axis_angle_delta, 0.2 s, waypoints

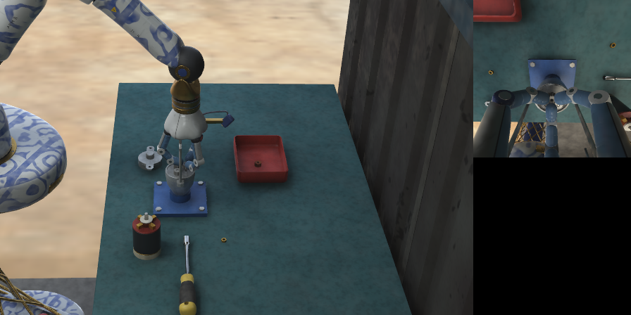R 505 135 101, 0 1 -100, -7 -100 -1, 10, tips 0 -13 132, 11 6 132, -12 6 133. Base. Camera 1089 -1169 1113, -28 77 -57, 93 36 4

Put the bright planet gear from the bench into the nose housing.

position: 0.0 0.0 -0.4; gripper: 0.0; thumb: 0.0 0.5 -0.4; index: -0.9 -0.3 -0.6; middle: 0.9 -0.6 -0.6
base: 0.0 0.0 0.0
